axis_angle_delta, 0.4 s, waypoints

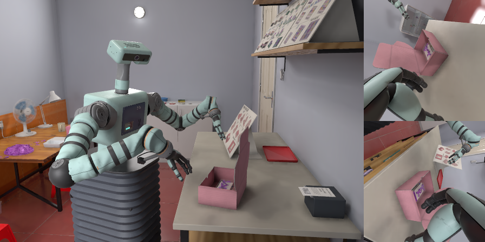R 464 -226 173, 53 2 -84, -3 100 0, 56, tips 13 5 105, 18 73 105, 4 74 105. L 443 329 178, 39 14 -91, -34 94 0, 56, tips 12 -5 105, 18 -73 105, 3 -74 105. Base. Camera 861 -1124 573, -40 89 -20, 91 41 -2

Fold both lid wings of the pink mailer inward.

right position: -0.1 0.1 0.1; rotation: 0.00 -1.00 -0.09 0.1; gripper: 5.6; thumb: 0.0 0.0 0.0; index: 0.0 0.0 0.0; middle: 0.0 0.0 0.0
left position: -0.1 0.1 0.0; gripper: 5.7; thumb: 0.0 0.0 0.0; index: 0.0 0.0 0.0; middle: 0.0 0.0 0.0
base: 0.1 -0.1 0.7
